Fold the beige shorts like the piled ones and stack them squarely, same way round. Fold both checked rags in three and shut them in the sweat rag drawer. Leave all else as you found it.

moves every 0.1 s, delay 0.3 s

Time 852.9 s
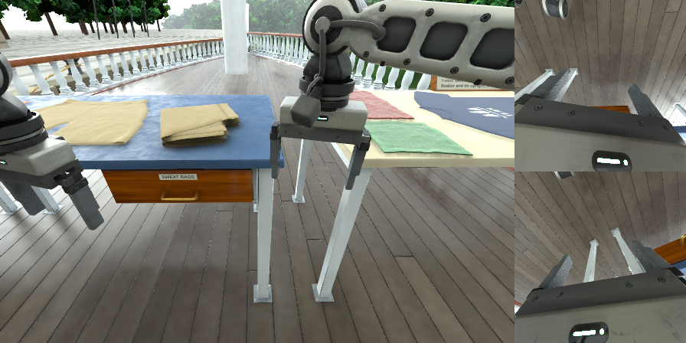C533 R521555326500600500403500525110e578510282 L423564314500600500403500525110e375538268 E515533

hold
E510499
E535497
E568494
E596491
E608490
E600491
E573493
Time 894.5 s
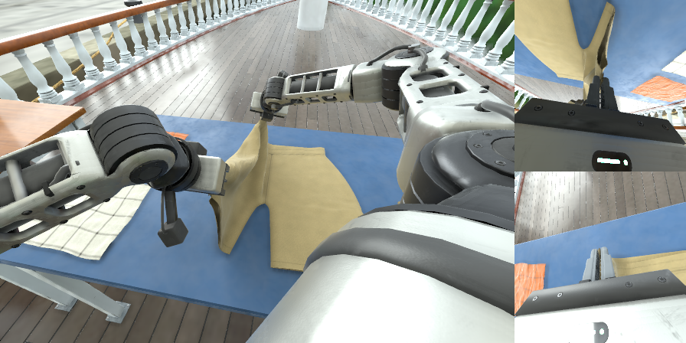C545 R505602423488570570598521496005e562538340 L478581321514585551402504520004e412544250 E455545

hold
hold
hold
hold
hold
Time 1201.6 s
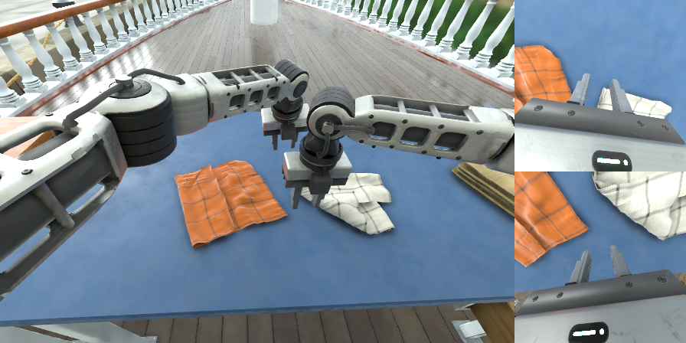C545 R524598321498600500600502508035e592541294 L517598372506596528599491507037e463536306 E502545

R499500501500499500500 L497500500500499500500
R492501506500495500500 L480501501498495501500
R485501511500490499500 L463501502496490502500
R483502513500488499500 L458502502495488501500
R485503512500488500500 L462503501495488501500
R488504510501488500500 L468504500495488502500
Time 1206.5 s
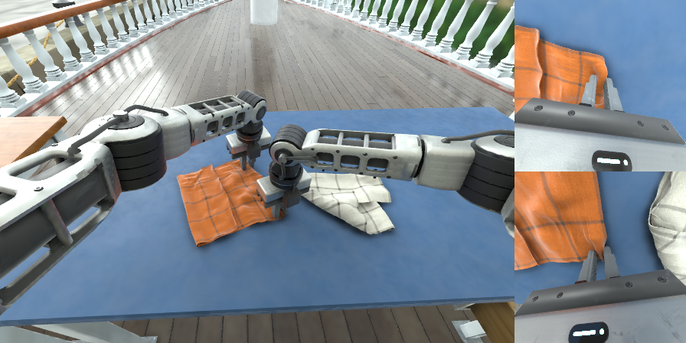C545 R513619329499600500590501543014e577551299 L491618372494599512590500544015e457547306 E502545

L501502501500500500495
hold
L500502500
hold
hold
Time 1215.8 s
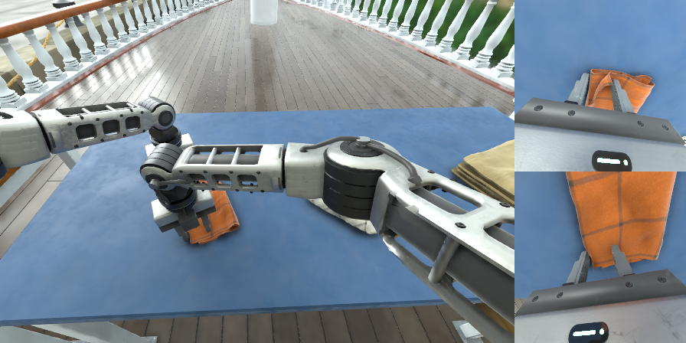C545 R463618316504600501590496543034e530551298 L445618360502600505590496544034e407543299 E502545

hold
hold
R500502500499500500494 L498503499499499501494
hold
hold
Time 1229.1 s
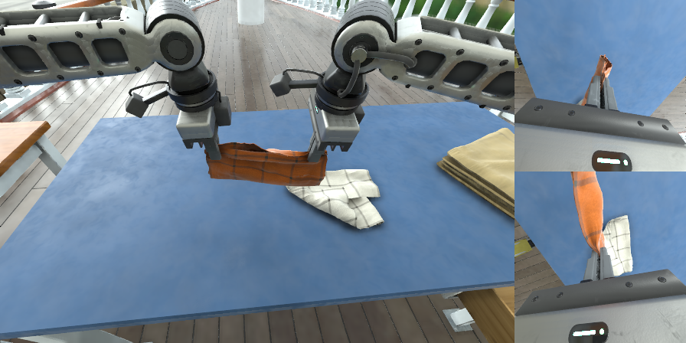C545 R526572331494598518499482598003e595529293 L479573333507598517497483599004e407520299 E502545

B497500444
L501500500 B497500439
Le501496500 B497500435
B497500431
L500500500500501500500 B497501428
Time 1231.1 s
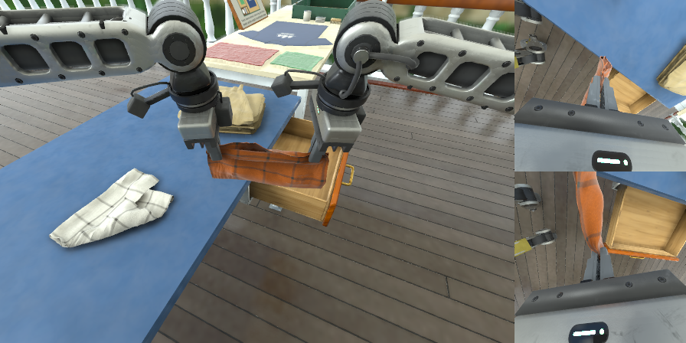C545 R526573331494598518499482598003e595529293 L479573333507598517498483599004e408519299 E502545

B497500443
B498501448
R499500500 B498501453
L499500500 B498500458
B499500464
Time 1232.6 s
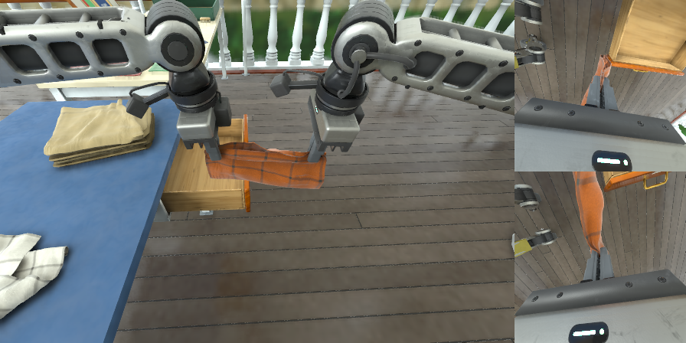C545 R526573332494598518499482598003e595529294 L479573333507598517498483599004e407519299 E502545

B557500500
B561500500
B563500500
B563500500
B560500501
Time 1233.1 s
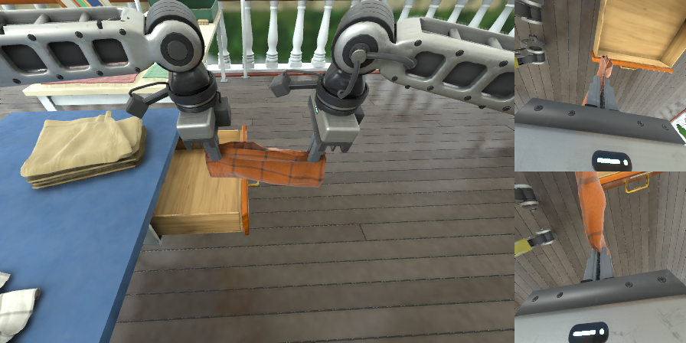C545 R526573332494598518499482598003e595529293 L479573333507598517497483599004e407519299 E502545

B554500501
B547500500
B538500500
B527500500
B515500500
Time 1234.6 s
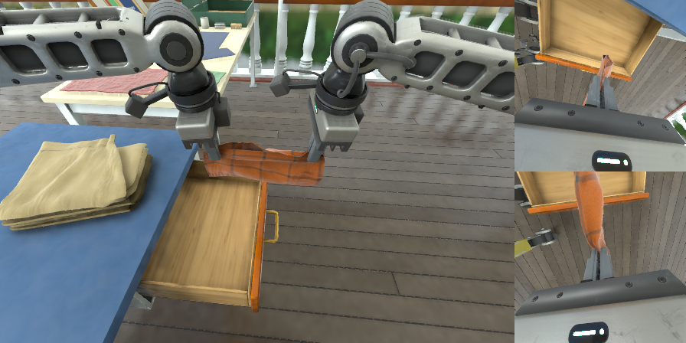C545 R526573331494598518499482598003e594529293 L478573333507598517497483599004e407519298 E502545

R500500500 B511500562
B509500553
B506500542
R501499499 B504501529
B502500515
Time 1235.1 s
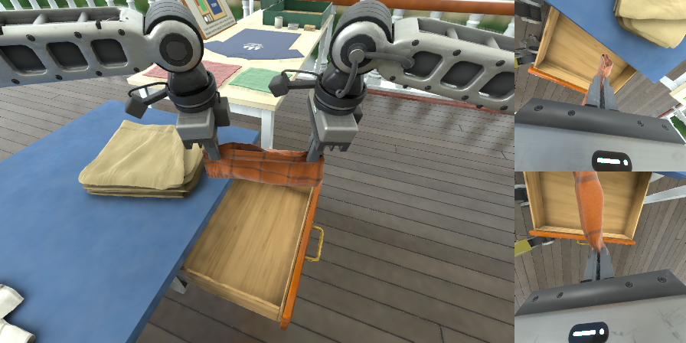C545 R525573332494598517498482598003e594529293 L478573333507598517497483599004e407519298 E502545

R502500500 L502500500
hold
hold
R499500500500500500500
hold
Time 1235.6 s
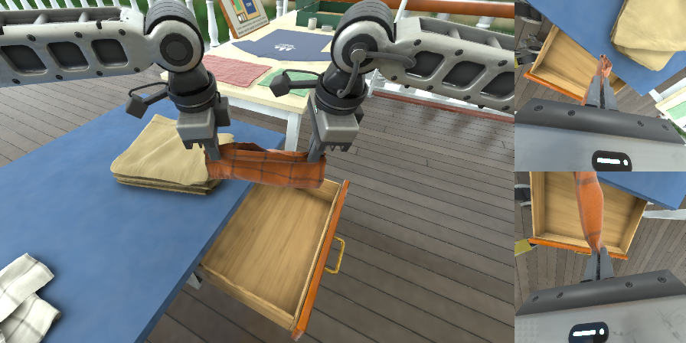C545 R526573331494598518498482598003e595529293 L479573333507598517497483599004e407519298 E502545

hold
hold
hold
hold
hold
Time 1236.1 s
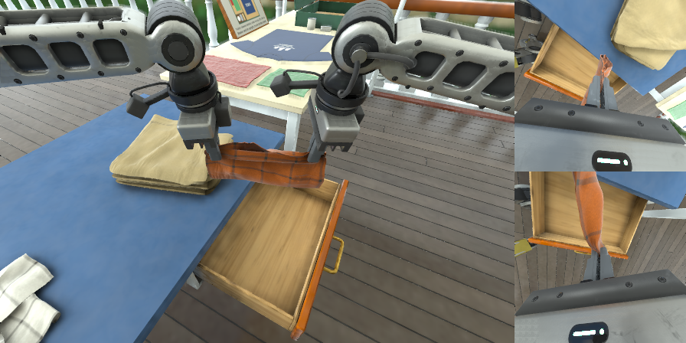C545 R526573331494598518498482598003e595529293 L479573333507598517497483599004e407519298 E502545

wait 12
R500500501500499500500 L500500499500499500500
R502500503500496500500 L501500497500496500500
R503500506501492499500 L502500494501492501500
R503501508501490499500 L503501493501490501500
R502502509501490499500 L503501493501490501500
R502502509501490500500 L503502492501490501500
R502502509501490500500 L504502492501490501500
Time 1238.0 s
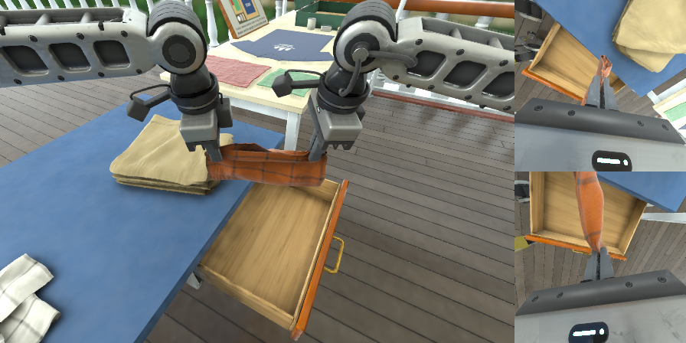C545 R526573333493598518492482598003e595529293 L479573332505598518491483598004e408519299 E502545

R501502509502491499500 L504502493501490501500
R500503510502490499500 L504502493500490501500
R500503510501490499500 L504503493500490501500
R500504509501490499500 L505504494501490501500
R499505510501489500500 L505505493501489501500
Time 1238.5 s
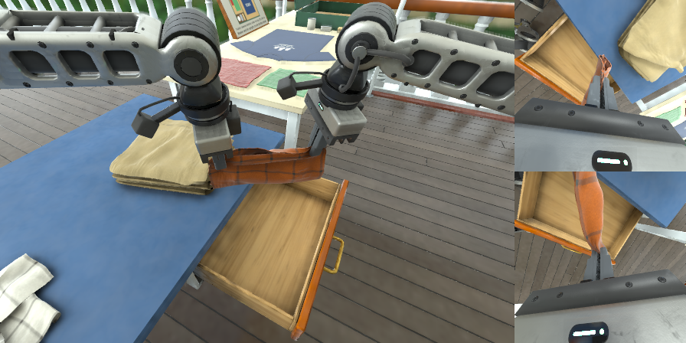C545 R527574338491598518474480594003e595530293 L481574328500598520473480594004e411518300 E502545

R498507512501487500500 L505507493500487501500
R496509513502486500500 L506509493500486502500
R495512514502487499500 L507511493501486502500e514498505
R494514514502487499500 L507514493501486501500
R493515513502486500500 L506515494500486501500
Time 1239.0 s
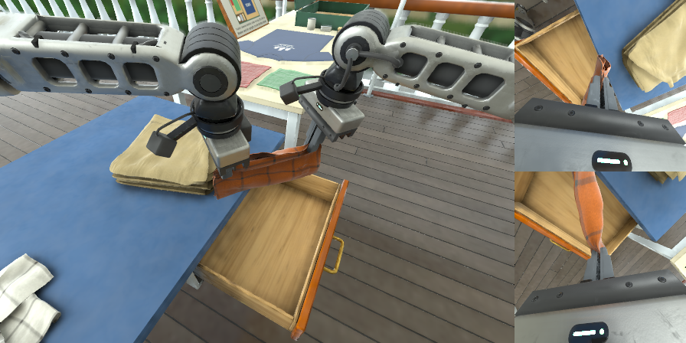C545 R527577344488598518454479586003e593532294 L484577324494598520454479586004e416518302 E502545

R492515512502486500500 L506515495500486501500
R492515511502487500500 L505515495500487501500
R492515510502489499500 L504516496500489501500
R491515508502491499500 L503516497501491501500
R490517508502492500500 L503517498501492501500
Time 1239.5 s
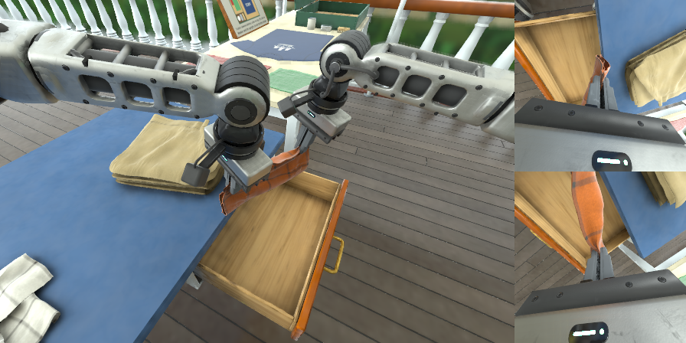C545 R523584351484597518434476571003e589535297 L487584320485597518433477571004e424519305 E502545

R490518508502493500500 L503517498500492500500
R490518508502493499500 L503518498500492500500
R490518507502492499500 L503518498500492500500
R490518506502492499500 L502518498500492500500
R492518506502492500500 L501519499500492500500
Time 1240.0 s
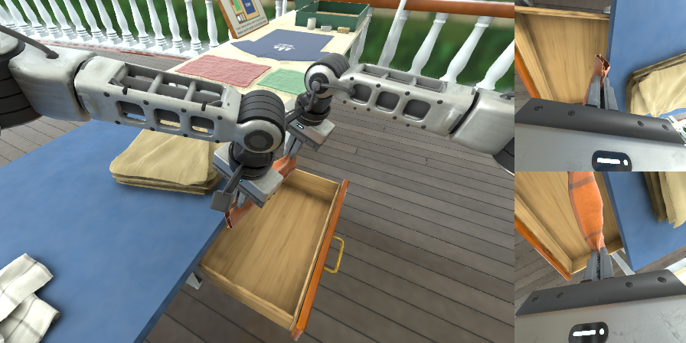C545 R518593356482597518422475557003e583540299 L489593319481597516422475558004e429524307 E502545

R493519505502492500500 L501519499500492500500
R494519504501493499500 L502518499501492500500
R495519503501496499500 L500518500e507506501
R496518502 L499519500
R496518502 L500518500500500500500
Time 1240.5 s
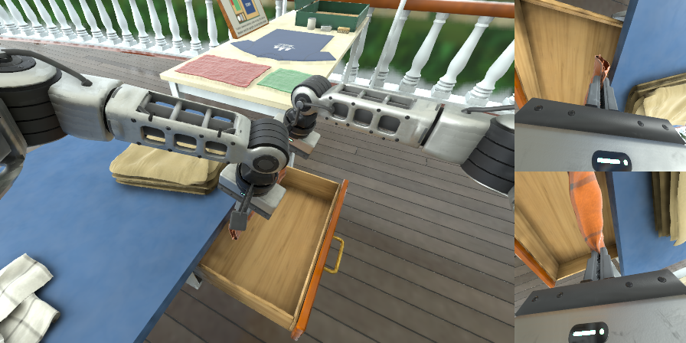C545 R513603359480596518414474544003e577545300 L490603318478597513414475545004e433531308 E502545

R497518502 L499518501
R497519501 L498519501
R497519501 L497519501
R498519501 L497519502
R498519501 L497519502
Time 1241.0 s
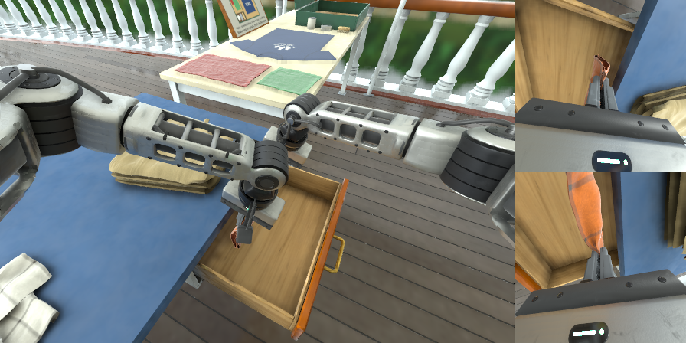C545 R511613361481596518412475541003e573549301 L490613318477597512413474542004e435535308 E502545

R499519501 L496519502
R500517501 L496518501
R500511500 L497511501
hold
R500500500500499500500
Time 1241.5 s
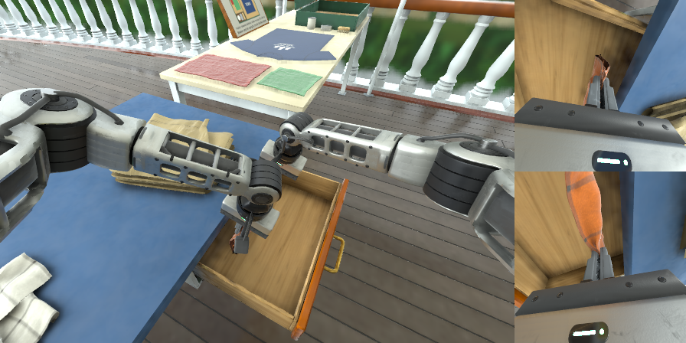C545 R510624361481596518413475541003e569554300 L489624319477597512413474542004e435541308 E502545

hold
hold
hold
hold
hold
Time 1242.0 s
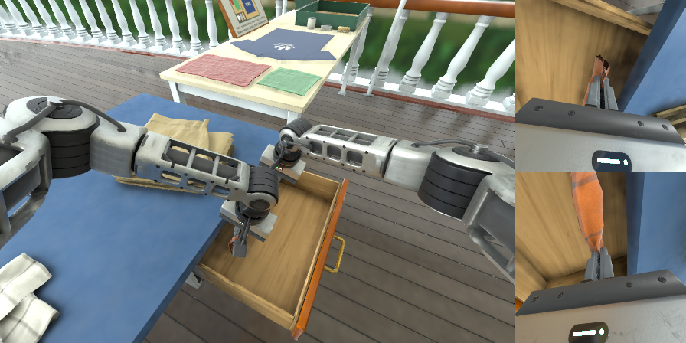C545 R510626361480596518412474541003e568556300 L488626319477597512413474542004e435543308 E502545

R500500500
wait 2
R500504500 L500504500
R500510500 L500510500
R500513500 L500513500
R500512500 L501512500
R503510499 L503511498
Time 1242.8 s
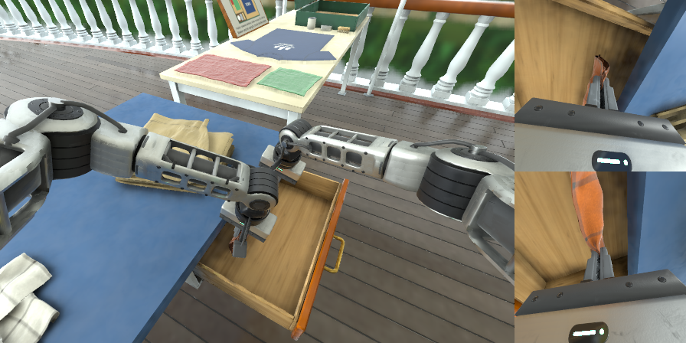C545 R510628361480596518412474541003e568556300 L488628319477597512413474542004e435543308 E502545

R507510496 L507510496
R511509494 L511509494
R514509493 L514508493
R514509493 L514509493
R513510493499500499500 L513510493499499498500
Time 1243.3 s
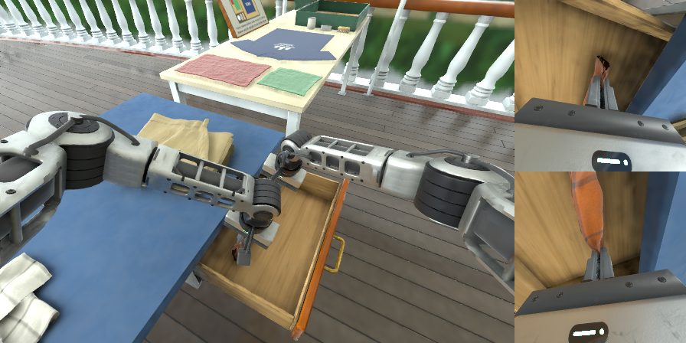C545 R512634360480596518412475541003e567559298 L490634318477597512413474542004e438548307 E502545

R512510493498500498500 L512510494
R511510494499500497500 L511510494499500498500
R511510495499500498500 L511510494499500498500
R510510495499500498500 L510510495499500498500
R510509495499500497500 L510510495499500497500
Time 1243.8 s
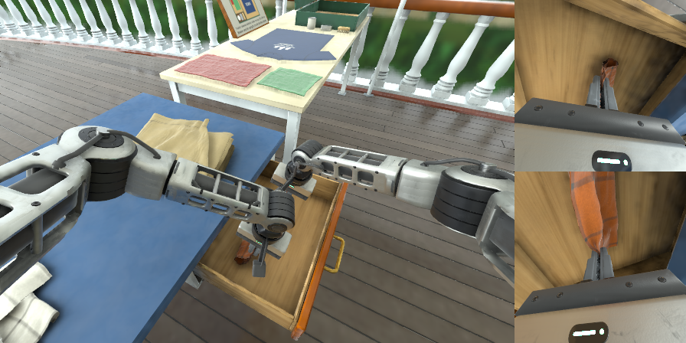C545 R519639356482597517412477541003e573561296 L497639314479597511412476542004e444553306 E502545

R509509495498500497500 L509509495498500496500e505503499
R508509495498500497500 L509508495498500496500e503505498
R508509495498500496500 L508508496498500497500e503505498
R508508496498500496500 L507508496498500497500e502505498
R507506497498500497500 L507507497498500496500e500506498
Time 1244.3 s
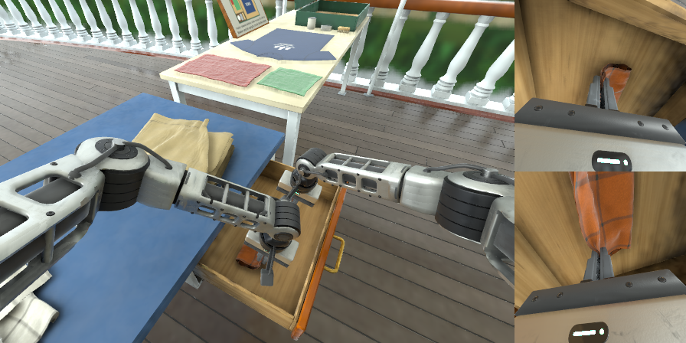C545 R524645354487598514411482542003e575562295 L503645312484598509411482543004e448556305 E502545

R505505498499500497500 L506506497498499496500
R504505498499500496500 L504505498499499497500
R504504498498500496500 L504504498499500497500
R504504498498500497500 L503503498498500497500
L502502499499500497500
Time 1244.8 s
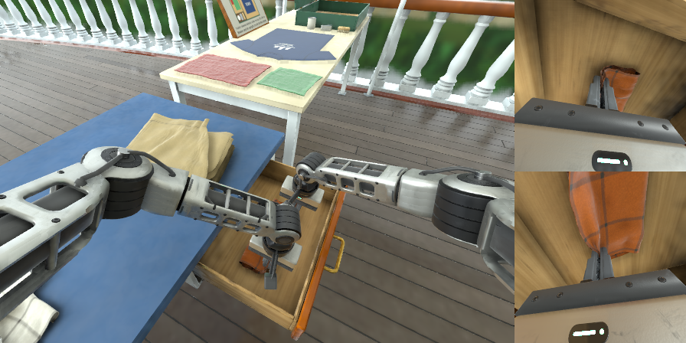C545 R528648352493599511410489543003e574563295 L506648310490599505410489543004e448559303 E502545

hold
hold
hold
hold
hold
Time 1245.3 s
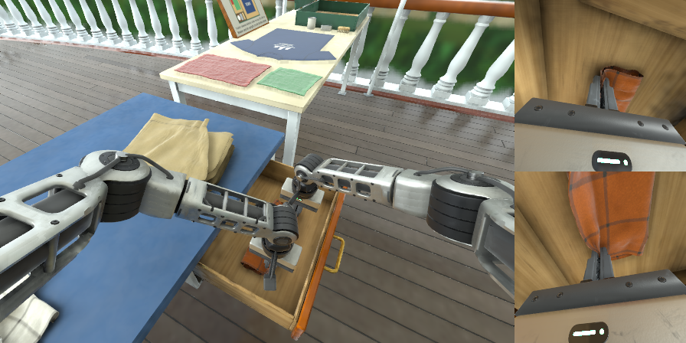C545 R529650351497599509410493543003e572564295 L507650309494600504410493543004e447561303 E502545

R499502500499500497500 L499501500498500498500
R499503501497500495510 L498503501497500496510
R498502501498500496509 L498503501498500496508
R499501501499500498511 L499501500499500498517
R500501500 L499501500
R499501500500500499522 L499501501500500499522
R499501500500500499500
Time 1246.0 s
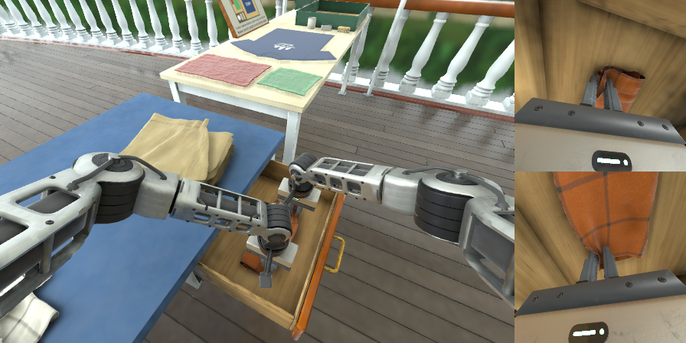C545 R529650351502600507410498543012e568564296 L507650309499600501410499543012e445561303 E502545

L500501500499500499500
R502501499499500498500 L502502499499500498500
R504502498498500497500 L504502498499500497500
R505502498498500497500 L506502496498500497500
R507502496498500497500 L507502496498500497500
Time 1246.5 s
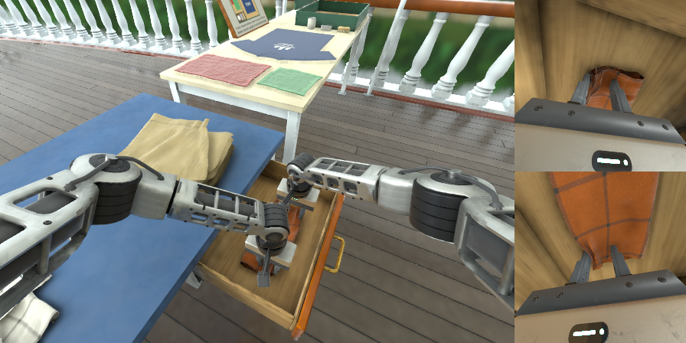C545 R529651351503600506410500543036e566564296 L507651310500600500410500543036e443562303 E502545

R509501495498500496500 L509500496498500496500
R510500495498500495500 L510499495497500495500
R511499495497501494500 L510499495497500494500
R511498495497501493497 L510499495497500494500
R509498495497500494500 L509499495497500494500
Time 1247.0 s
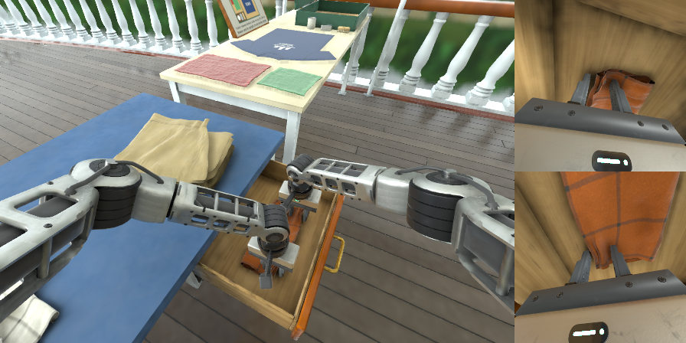C545 R532652349510599502410508543036e565564296 L511652308507600496410508543036e443563302 E502545

R506497496497500495500 L506497497497500494500
R502490499499500499500 L502490499499500498500
R498482501501500503500 L499482500502500503500
R497474502502500505500 L497474502503500505500e501480509
R495469502503500505500 L495469502502500505500
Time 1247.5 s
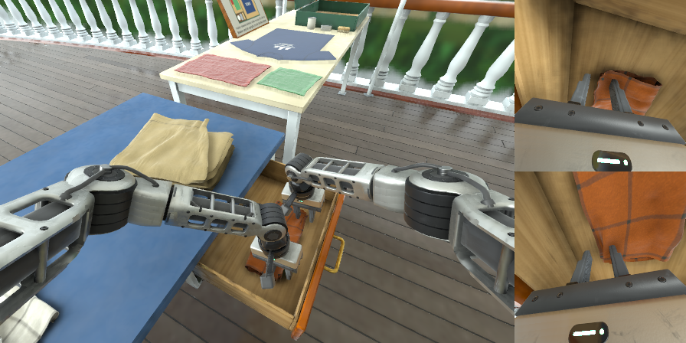C545 R537650347520598497412520543033e564563297 L515650305518598491412520542036e441565301 E502545

R494469503502500504500 L494469503502500505500
R494471503502500504500 L494471503502500504500
R493472503502500504500 L494472503502500504500
R494471503501500503503 L493471504501500504500
R493471504501500503500 L492470504501500504500
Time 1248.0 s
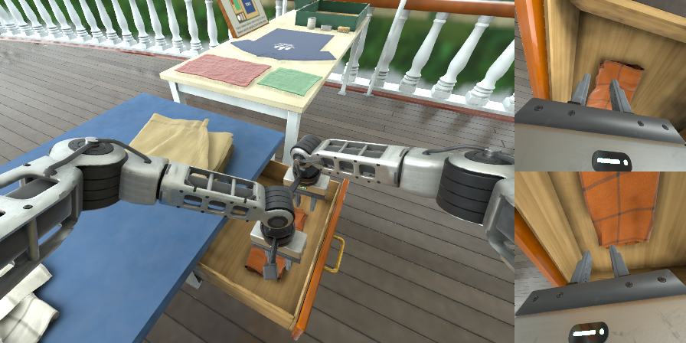C545 R534635348512599501411511543033e573556298 L513635306509599496410510543036e440556305 E502545

R492470505502500504500 L492471504502500504500e497477505
R491470504502500504500 L492470505502500503500
R492472504502500503500 L492472504501500503500
R495483503 L494483502501500502500
L498495501
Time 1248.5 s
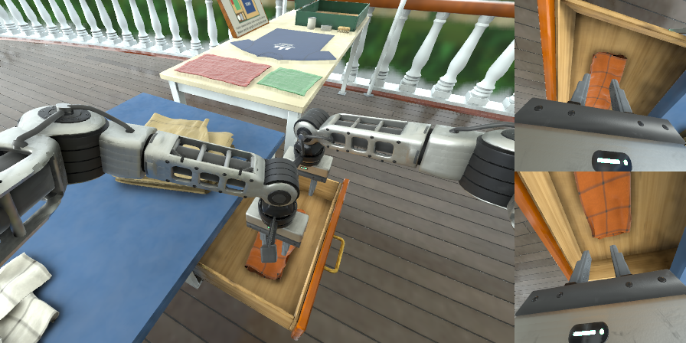C545 R530619350505600505410503544036e578548299 L509619308503600499410503543036e438545307 E502545

hold
hold
R500500500
hold
hold
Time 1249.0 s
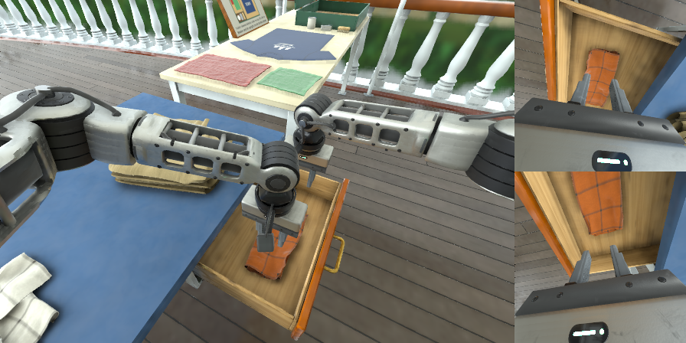C545 R529613351504600506410500544036e579545300 L507613309500600500410500543036e436540308 E502545

hold
R501500500
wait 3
R503485498499503501500 L499484500500508500500
R507469496497506502500 L497468499500515500500
R508464495497507502500 L496464499500518500500
R507468495497507502500 L496468501499518501500
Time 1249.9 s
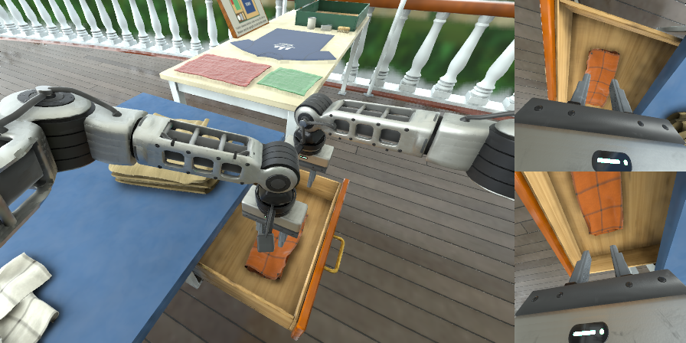C545 R529612351503600506410500544036e579545299 L507612309500600500411500545036e436540308 E502545

R507473495497507501500 L496473502499518501500
R508478494497508501500 L496478502500518500500
R506483493498508501500 L496483503500518500500
R506487493500508500500 L496487504500518500500
R506489493500508500500 L497489505500517500500e496490499
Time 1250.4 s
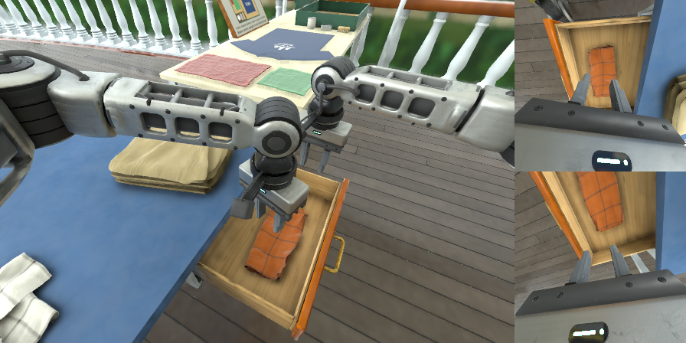C545 R533595349500600501417500556036e584538298 L504594310500600500431500572036e433531308 E502545

R505489492500508500500 L497490507500517500500
R504490491500509500500 L497491509500518500500
R504492490500509500500 L497492510500518500500
R504492490499508500500 L497492511500518501500
R504492489499508500500 L498492512500518501500
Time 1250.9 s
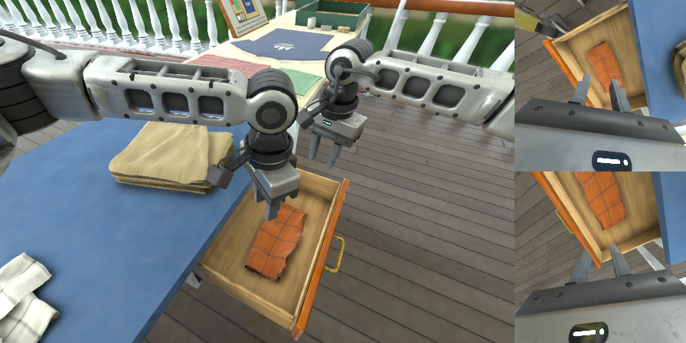C545 R536587344500600500427500568036e589535296 L503587313500600500459500591036e431526308 E502545

R503493489500508500500 L498493513500517500500
R503494489500508500500 L498494513500517500500
R503495489500509500500 L497494513500518500500
R504495489500509500500 L498495513500518500500
R504496489500508500500 L498496513500518500500
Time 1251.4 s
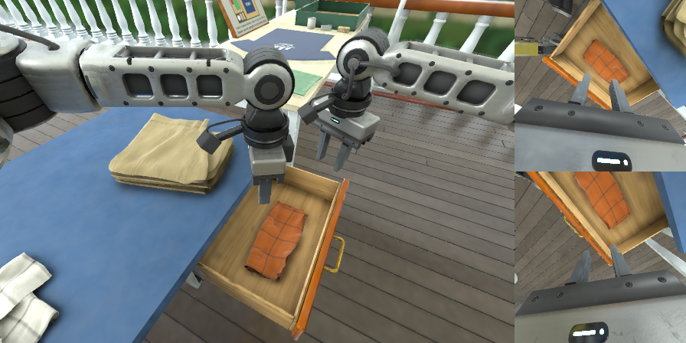C545 R538583338500600500439500579036e594533294 L501583319500600500492500600036e430525308 E502545

R503496489500508500500 L497496513500518500500
R503497490499509500500 L497497512500518500500
R504497491499508500500 L497497511500518500500e501497500
R505497491500508500500 L497498511500518500500e501497500
R504497491500508500500 L496498511500517500500e500499500
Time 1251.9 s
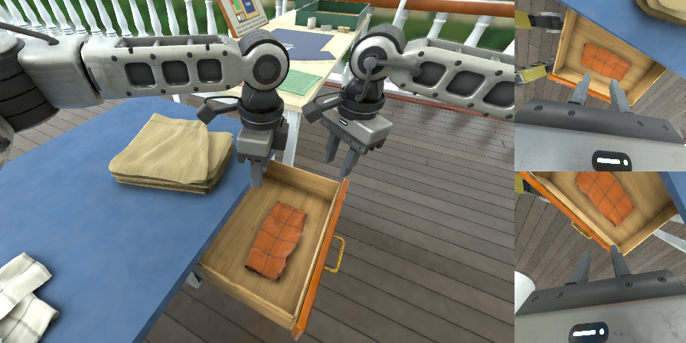C545 R540581332500600500453500588036e598532291 L500581326500600499526501596036e430525308 E502545

R504498492500508500500 L496498510500517500500e500499500
R505498492500509500500 L496498511500518499500
R504498491500508500500 L496498511500518500500
R504498492500508500500 L496498511500517500500
R505498492500508500500 L496498510500517500500
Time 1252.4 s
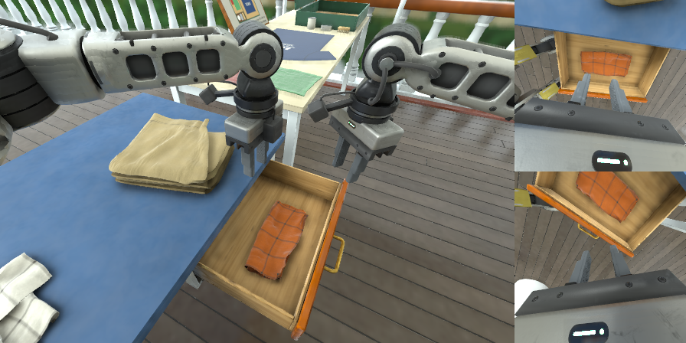C545 R543580327500600500468500595036e602531288 L498580332500600499557501582036e431525307 E502545

R505498492500508500500 L496498510500518500500
R504499492500508500500 L496498511501518500500
R504499492499508500500 L496499511501518500500
R505499492499509500500 L495499511500517500500
R505499493500508500500 L495499511500517500500
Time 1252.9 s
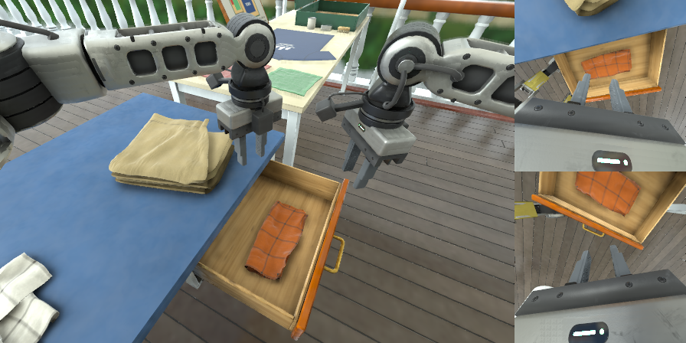C545 R545578323500600500483500599036e606531285 L496578338500600499581501558036e431525308 E502545

R504499493500508500500 L496499511500518500500
R504499493500508500500 L495500511500518500500
R505500493500508500500 L495500510500517500500e501498500
R505500493500508500500 L495500510500516500500e501498500
R503500496500505500500 L498500506500510500500e501500500
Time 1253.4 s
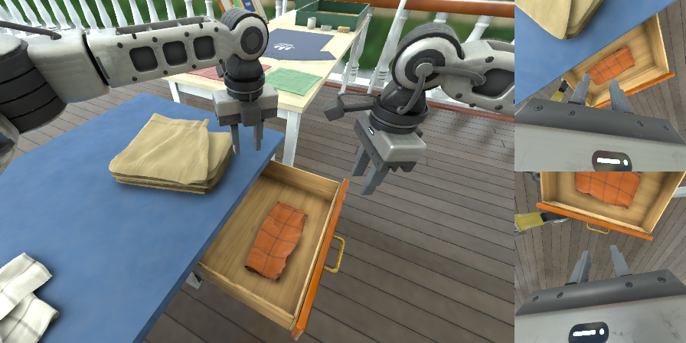C545 R548578319500600500499500600036e609531282 L493578344500600500596500528036e431526308 E502545

L500500502e501499500
hold
hold
B500500501
B500500510
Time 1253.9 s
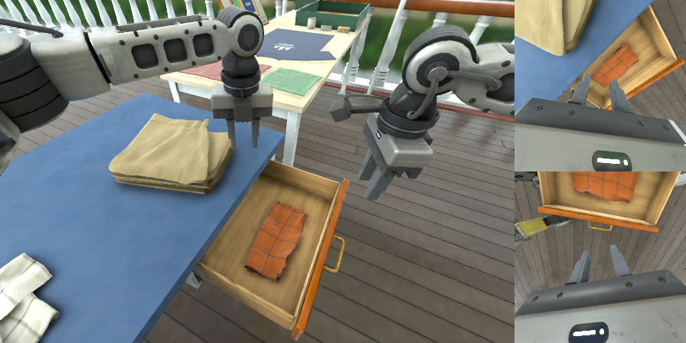C545 R549578317500600500508500600036e611531279 L491578348500600500600501509036e432526308 E502545

B500500524
R499500500 L498500500 B500500533
B500500529
B500500515
L502500500
B500500501
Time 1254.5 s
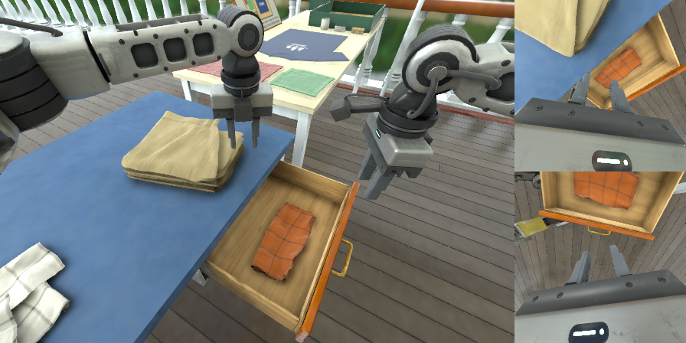C545 R549578317500600500508500600036e611531279 L491578348500600500600501509036e432525308 E502545

B500500503
B500500506
B500500507
B500500509
B500500510
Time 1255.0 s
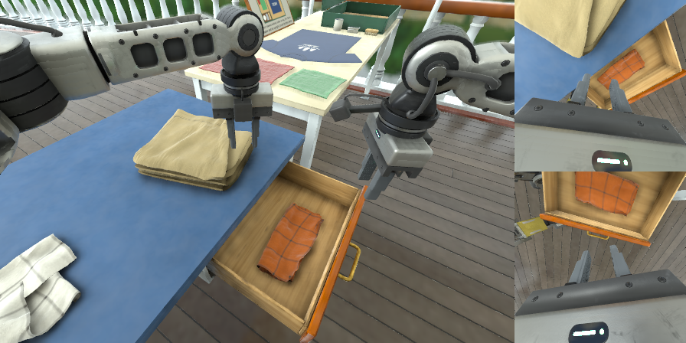C545 R549578317500600500508500600036e611531279 L491578348500600500600500509036e432525308 E502545

B500500512
B500500513
B500500514
B500500515
B500500515
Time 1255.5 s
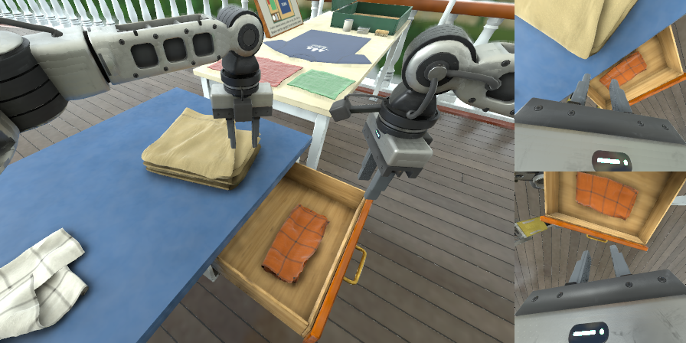C545 R549578317500600500508500600036e611531279 L491578348500600500600500509036e432525308 E502545

B500500516
B500500517
B500500517
B500500517
B500500517
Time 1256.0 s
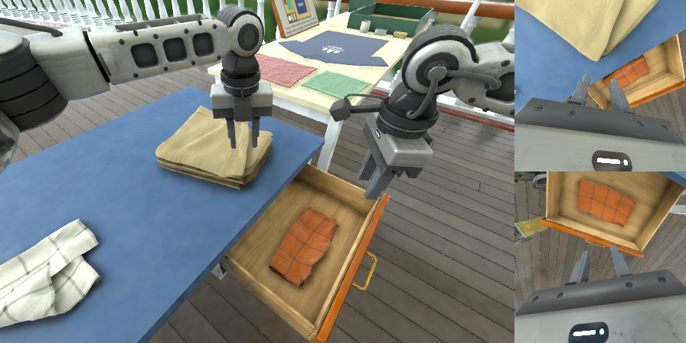C545 R549578317500600500508500600036e611531279 L491578348500600500600500509036e432525308 E502545

B500500517
B500500517
B500500516
B500500515
B500500515
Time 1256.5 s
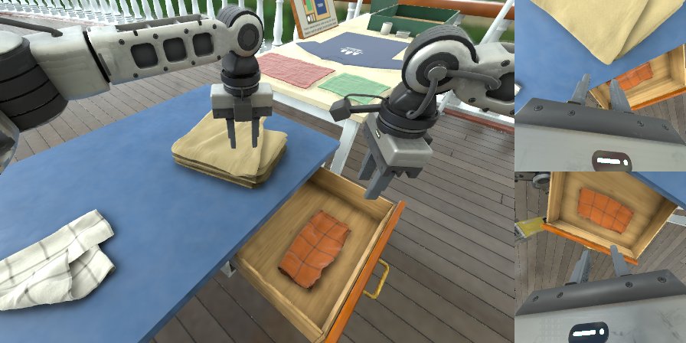C545 R549578317500600500508500600036e611531279 L491578348500600500600500509036e432525308 E502545

B500500514
B500500513
B500500511
B500500510
B500500509
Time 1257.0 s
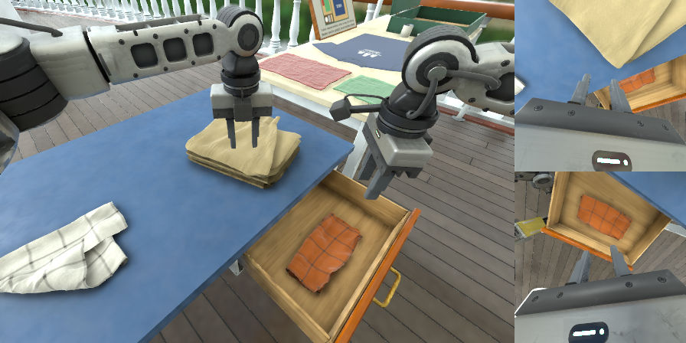C545 R549578317500600500508500600036e611531279 L491578348500600500600500509036e432525308 E502545

B500500507
B500500506
B500500504
hold
B500500501
